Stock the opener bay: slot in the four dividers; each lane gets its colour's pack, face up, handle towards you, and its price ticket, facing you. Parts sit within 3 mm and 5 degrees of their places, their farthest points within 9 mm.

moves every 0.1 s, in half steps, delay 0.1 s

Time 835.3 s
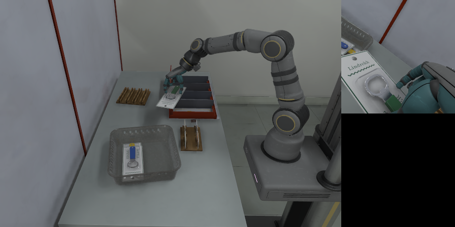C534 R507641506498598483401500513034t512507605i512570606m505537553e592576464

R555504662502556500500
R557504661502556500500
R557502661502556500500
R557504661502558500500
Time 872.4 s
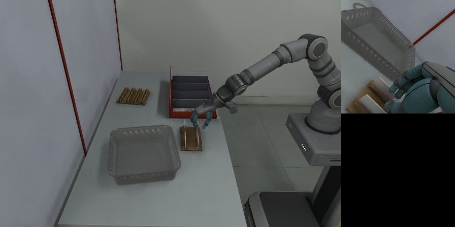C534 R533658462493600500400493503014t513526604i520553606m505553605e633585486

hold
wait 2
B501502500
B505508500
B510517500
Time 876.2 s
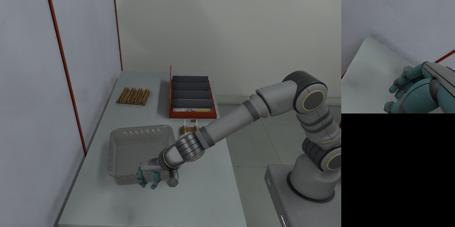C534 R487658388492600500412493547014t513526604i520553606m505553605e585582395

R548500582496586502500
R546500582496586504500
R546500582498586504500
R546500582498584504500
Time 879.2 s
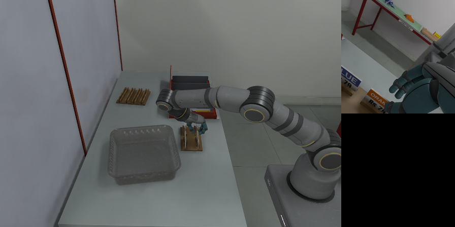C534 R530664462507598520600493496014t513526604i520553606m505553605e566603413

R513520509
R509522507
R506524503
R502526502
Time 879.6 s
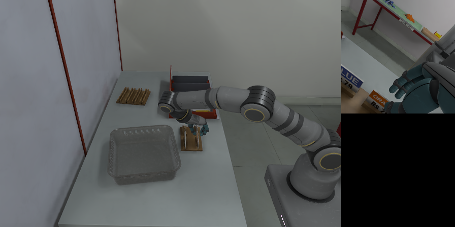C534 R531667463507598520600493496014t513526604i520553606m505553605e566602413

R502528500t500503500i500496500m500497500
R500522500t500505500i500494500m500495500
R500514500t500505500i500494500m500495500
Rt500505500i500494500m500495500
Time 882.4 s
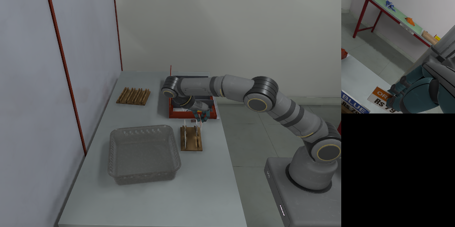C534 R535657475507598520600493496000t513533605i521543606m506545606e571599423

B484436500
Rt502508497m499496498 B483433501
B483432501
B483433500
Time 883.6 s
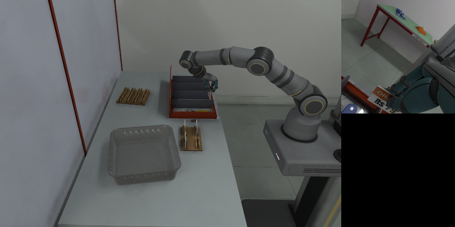C534 R552657536507598519600493495000t513533604i521543606m505545605e588600486

hold
hold
hold
hold
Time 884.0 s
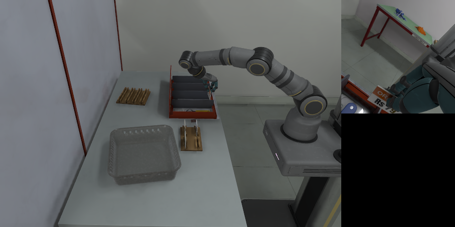C534 R552657536507598519600493495000t513533604i521543606m505545605e588600486

hold
R502492504500490500500
R503486510500478502500
R505482516500460504500
R508482519503446508500
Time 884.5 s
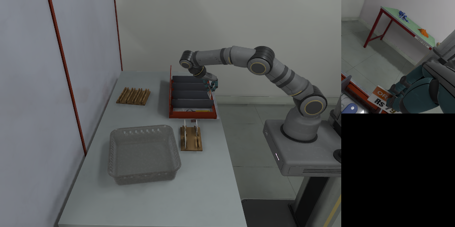C534 R552656537506598520600494501000t513533604i521543606m505545605e589599485

R510484523501436510500
R512486525499432512500
R513490527497432516500
R511492527496432518500
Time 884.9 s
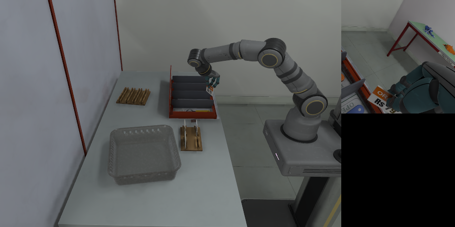C534 R553654540494598520594499534000t513533604i521543606m505545605e596589481

R511492527494432519500
R511492527492430519500
R511492527488430517500
R511494529488430517500
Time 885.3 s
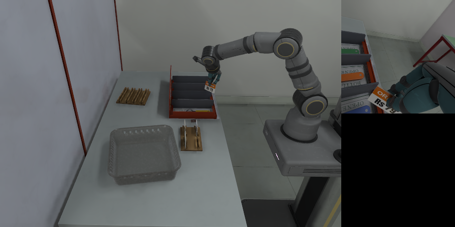C534 R554653544478597511575510566000t513533604i521543606m505545605e608580480

R509494529485432515500
R509496529485432515500
R507494530485432513500
R507496532487430511500
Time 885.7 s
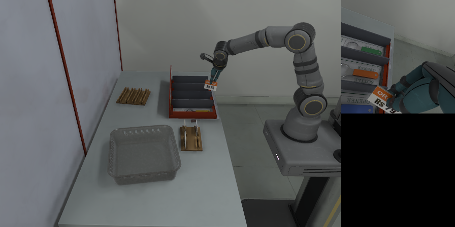C534 R556652548469595493545521587000t513533604i521543606m505545605e618575482

R507494532491430507500
R505496532492430505500
R505494530496430504500
R505496530498432504500
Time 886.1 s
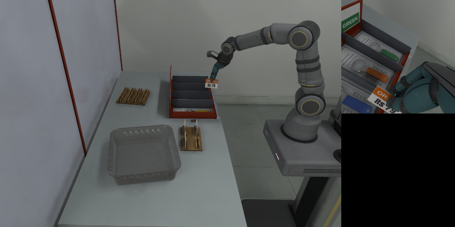C534 R557652552471593476509528596000t513533604i521543606m505545605e623574485

R505496528502432504500
R505496528506434503500
R505496528509434505500
R505496528511436507500
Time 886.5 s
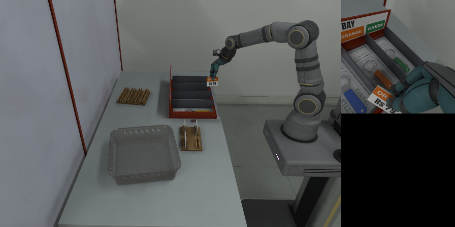C534 R558651556480592468474527593000t513533604i521543606m505545605e623575490

R506496526513438509500
R506496526515438511500
R506496524515440513500
R506496526515440515500
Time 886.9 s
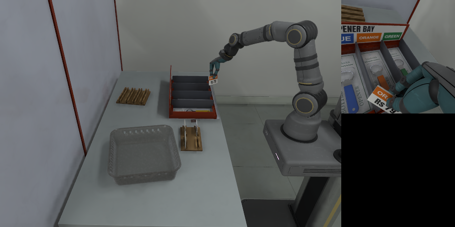C534 R559651560486594468443519580000t513533604i521543606m505545605e624576494

R506498524513440515500
R506502526512440517500
R506506526510440517500
R506512526508440517500
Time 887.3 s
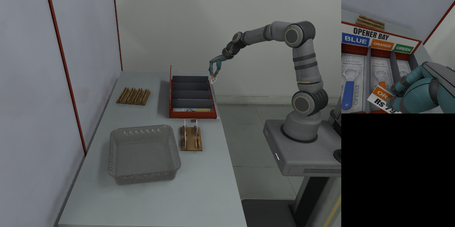C534 R560650564489595471420509559000t513533604i521543606m505545605e625578500

R506520526505440516500
R504530526503438512500
R504548526501438510500
R504566524499442506500
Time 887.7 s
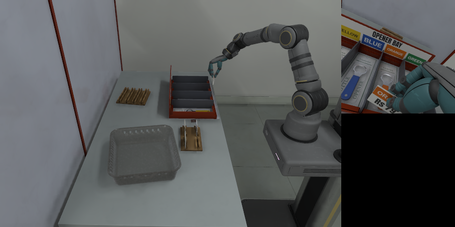C534 R561654568491595470405500530000t513533604i521543606m505545605e625583509

R504574518498456504500
R503570510498472502500
R500548504
hold
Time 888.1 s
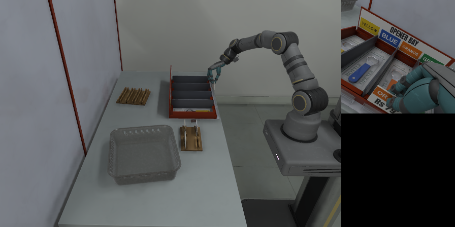C534 R562663571496595468400498508000t513533604i521543606m505545605e623593521

R498510500
hold
hold
hold
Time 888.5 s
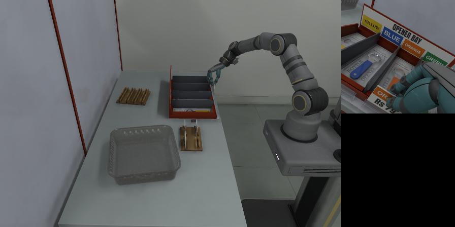C534 R562667571496594467400498506000t513533604i521543606m505545605e622595522

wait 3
R498498498
hold
hold
R500504498500504500500
R500510498500508502500
R502514498498512502500
R502514498498512504500
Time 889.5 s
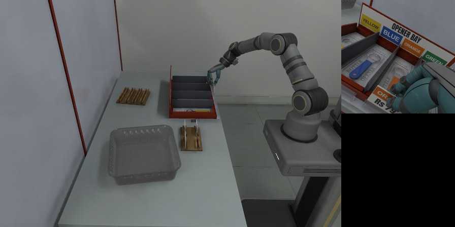C534 R562667570495594467400498508000t513533604i521543606m505545605e622595522

R500514498498510502500
R500516500
R498516502
R501516506
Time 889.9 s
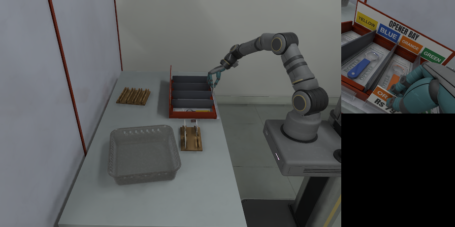C534 R562670570492594467401496513000t513533604i521543606m505545605e623594522

R498514504504500500500
R500514500508500501500
R499514492518500500500
R499512486524500500500
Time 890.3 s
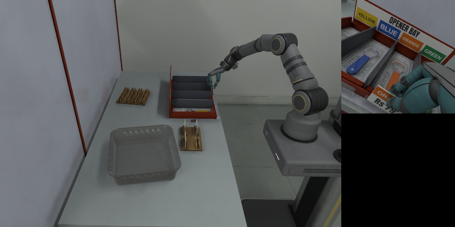C534 R562672571492595469401496513000t513533604i521543606m505545605e623595522

R499508486522500500500
hold
hold
hold
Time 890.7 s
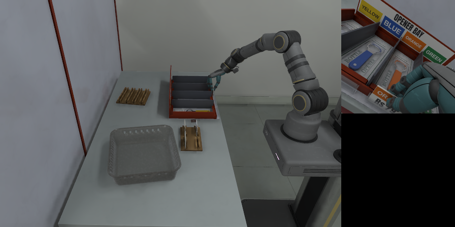C534 R562674569492597479401494513000t513533604i521543606m505545605e624591519

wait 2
R498502500t501507498m500498499
Rt500502500i500499500m500499500
Rt500499500i500501500m500501500
R500500500t500499500m500501500
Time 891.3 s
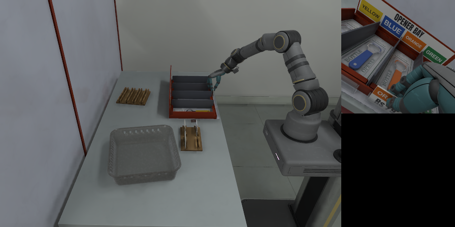C534 R562674569492598479401494513000t513532605i521543606m505545605e624591519

Rt500498500i500504501m500502500
Rt500498500m500503500
Rt501495499i500509500m500506500
Rt500495499i500511500
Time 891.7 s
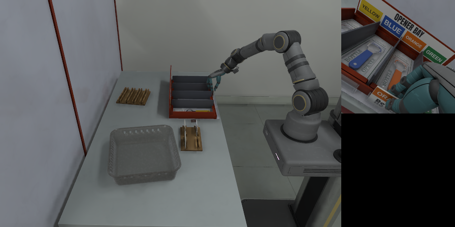C534 R562674569492598479401494513003t512530605i520544606m505547606e624591519

Rt500497500i500507499m500504500
hold
hold
hold
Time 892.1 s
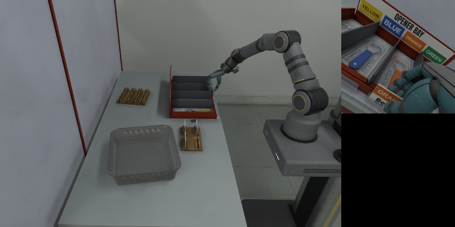C534 R562674569492598479401494513014t513526605i520553606m505552605e624591519

R498494500
R498482500e504482502
R498464500e504464502
R500450500e502448502
R500450498e500448500
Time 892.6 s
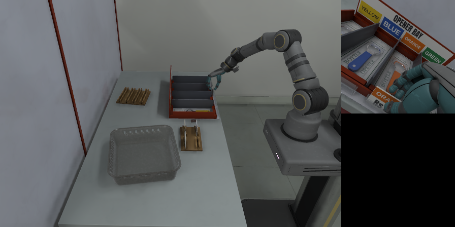C534 R562673569492597479401494513014t513526605i520553606m505552605e624589519

R500462498e500460500
hold
hold
hold
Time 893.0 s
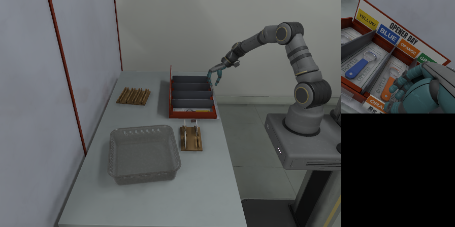C534 R562665569492598479401494513014t513526605i520553606m505552605e624582519

hold
B501500500
B508501500
B522502500
B538503500
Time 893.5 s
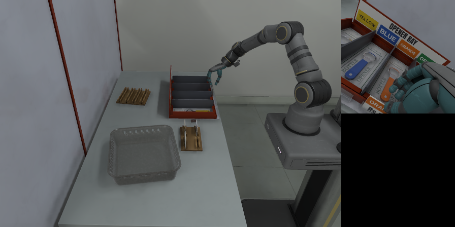C534 R562665569492597479401494513014t513526605i520553606m505552605e624582519

B551504500
B559505500
B561506500
B558505500
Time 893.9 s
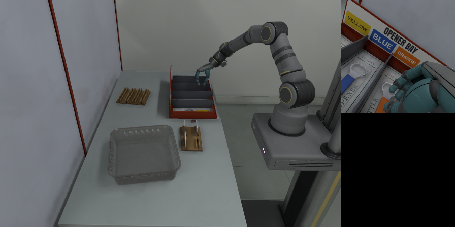C534 R543665568492598479401494513014t513526605i520553606m505552605e605582518

B550505501
B537503501
B521502500
hold
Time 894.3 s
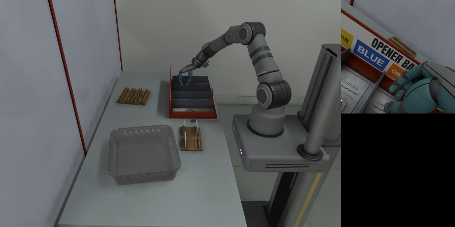C534 R521665567492598479401495513014t513526605i520553606m505552605e584582517

hold
hold
hold
hold
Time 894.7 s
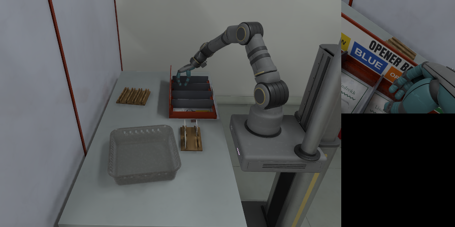C534 R520665567492598479401494513014t513526605i520553606m505552605e583582517

hold
hold
R499500490500490500500m501501500
R500498480500478500500
R503498462500458500500
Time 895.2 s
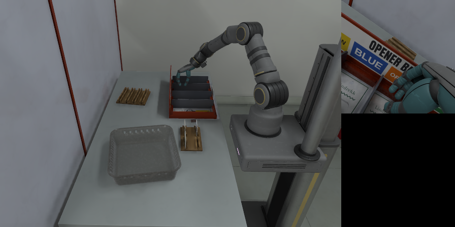C534 R520665566492598479401494512014t513526605i520553606m505553605e583582517

R505496447500442500500
R506498435500430500500
R506496429500424500500
R505496427500420500500
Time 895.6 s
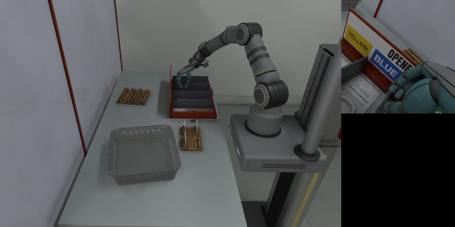C534 R521665561496598478401494491015t513526605i520553606m506553606e582583517

R505496425500418500500
R507496425500418500500
R507498425498418500500
R505496425498420500500
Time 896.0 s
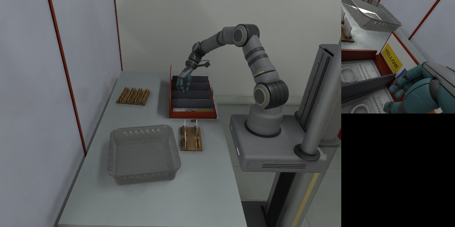C534 R522664548507598480417494445015t513526605i520553606m506553606e579585518

R505498425500420500500
R505496423500420500500
R507496423500420500500
R507496425500418500500
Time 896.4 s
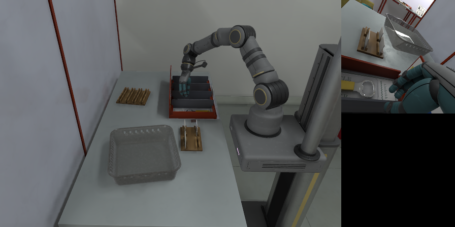C534 R524664536514598484448494415015t513526605i520553606m506553606e575585516

R507496425500418500500
R507496425498418500500
R507496425500420498500
R509496423500420498500
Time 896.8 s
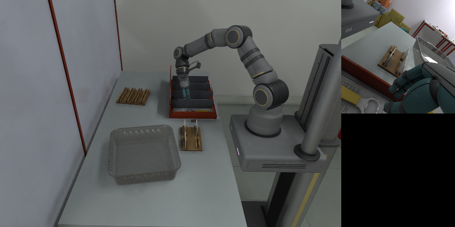C534 R525663526519598491484494401015t513526605i520553606m506553606e571584513

R509496423500420498500
R509496423498420500500
R509498425498420500500
R509498425498420500500
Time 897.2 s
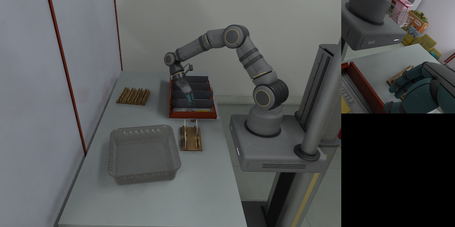C534 R527663513521598501532494406015t513526605i520553606m506553606e567582507

R509498425500418500500
R509498423500418500500
R509498425500418500500
R509500425500420500500
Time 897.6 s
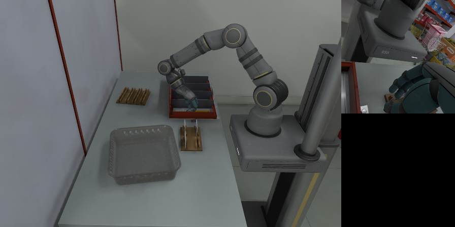C534 R528663502519598510569494428015t513526605i520553606m506553606e565580501

R509500425500420498500
R511502427500422498500
R510504429500424498500
R509506441498436500500
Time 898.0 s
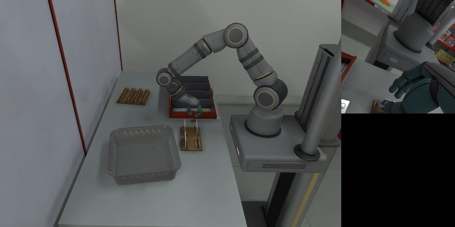C534 R529663490513598517593493465015t513526605i520553606m506553606e563577494

R506508455498452500500
R504506474498470500500
R501504488500486500500
hold
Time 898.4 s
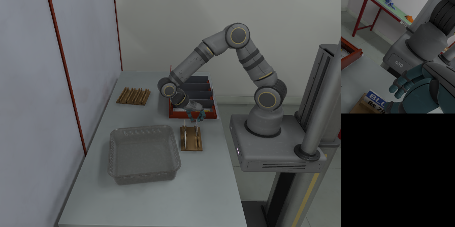C534 R530664482508598519600493494015t513526605i520553606m506553606e562576489

R500500500
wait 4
R500500502
hold
hold
R505506508
R509512511
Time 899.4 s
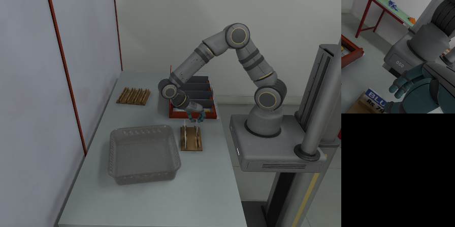C534 R530664482507598520600493496015t513526605i520553606m506553606e562576489

R513518515
R513522515
R509524511
R505526508
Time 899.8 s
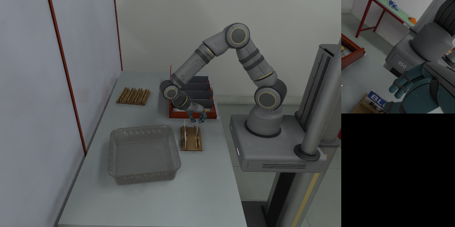C534 R532666483507598520600493496015t513526605i520553606m506553606e562576490

R500528504
R500528502t500504500i500496500m500497500
R500522500t500506500i500494500m500494500
R500514500t500506500i500494500
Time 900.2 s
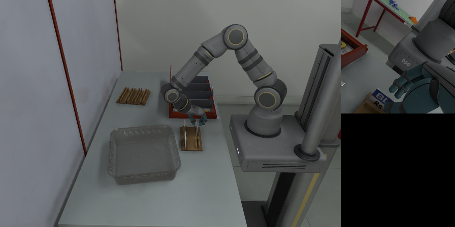C534 R533671484508598520600493496014t513526605i520552606m506553606e561578490

Rt500506500i500493500m500494500
Rt500506500i500494500m500494500
Rt500504499i499496499m499498499
Rt501506498i499496498m499498498
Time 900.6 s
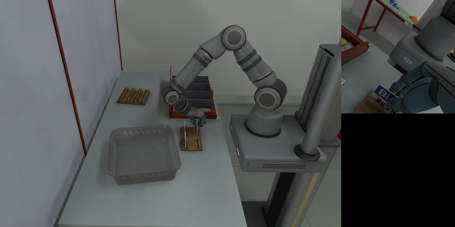C534 R533673484507598520600493496001t513532605i521546606m506547606e560579491

Rt501508497i498496498m499497498
Ri499499499
R500490500i500499499m500498499
R500470500i500499499
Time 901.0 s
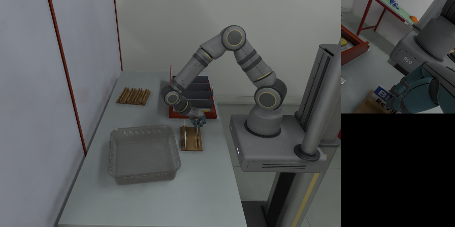C534 R533673484507598520600493496000t512532605i519543606m505545605e560579491

R503450508500510500500
R508436519500526500500
R513438533502544500500
R516448541502556498500
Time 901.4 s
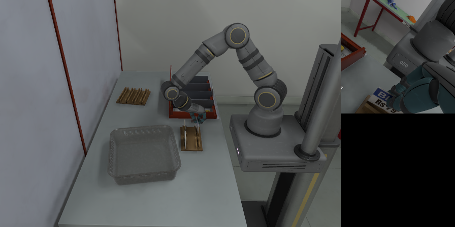C534 R533667485508598519599493492000t512533605i520542606m505545605e563576490

R518462547502564498500
R519472549502566498500
R519478549502568498500
R519482549502568498500
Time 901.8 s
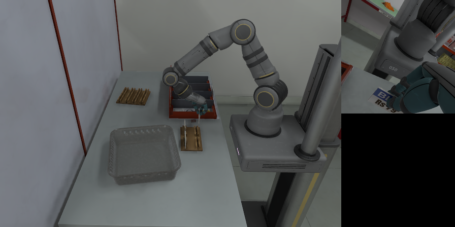C534 R536660491515598517592493461000t512533605i520542606m505545605e569573492

R520486548502568498500
R521488550502568498500
R521490550502568496500
R521490550502566496500
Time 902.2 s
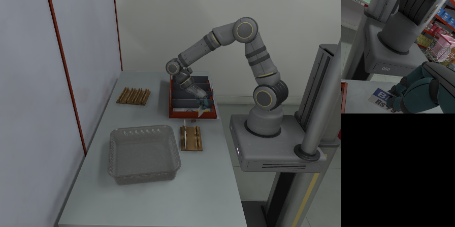C534 R539657499521597511571493430000t512533605i520542606m505545605e573572495

R520492548502566496500
R520492548502566498500
R521494550502568498500
R521494550502568498500
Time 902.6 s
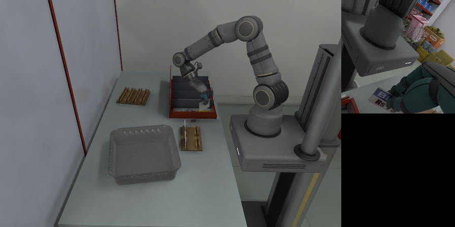C534 R542656505525597504546492412000t512533605i520542606m505545605e576572498

R521494550500568496500
R521496550500568496500
R521496550500568496500
R521498550500568498500
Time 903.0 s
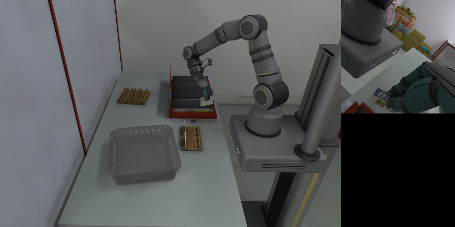C534 R546655514526596494506492400000t512533605i520542606m505545605e580571501

R522498548500566498500
R522498548500566498500
R523498550498566496500
R523500550498568498500
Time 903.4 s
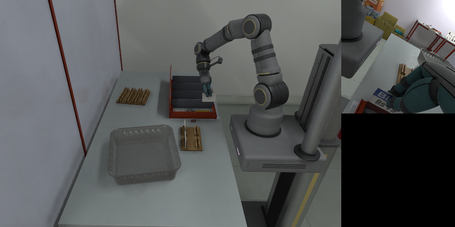C534 R550655521524596485470492405000t512533605i520542606m505545605e584571502

R523502550498568498500
R522502548498568498500
R522504548498568498500
R522504548498568498500
